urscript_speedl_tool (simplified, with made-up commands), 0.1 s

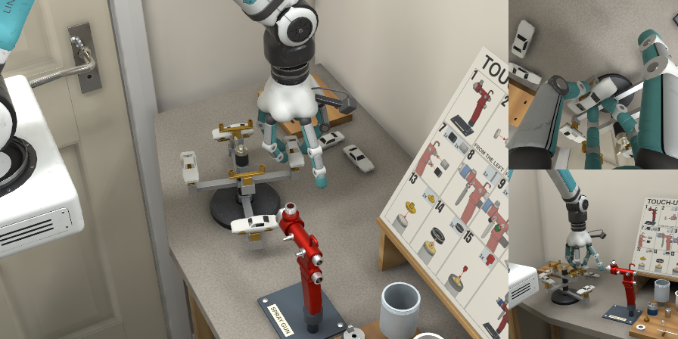R 23 910 1086, 0 100 0, -99 0 -17, 25, tips 0 -21 146, 90 -29 145, 12 16 146, -12 16 146, -89 -29 145. Base. Camera 1030, -3 66 75, 100 4 0

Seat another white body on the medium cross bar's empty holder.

speedl(in_tool([0.000, 0.000, -0.009, 0.00, 0.00, 0.00]), a=5)
rq_move(238)
set_thumb([0.000, 0.000, 0.000])
set_index([0.000, 0.000, 0.000])
set_middle([0.000, 0.000, 0.000])
set_ring([0.000, 0.000, 0.000])
set_little([0.000, 0.000, 0.000])
set_base([0.000, 0.000, 0.00])
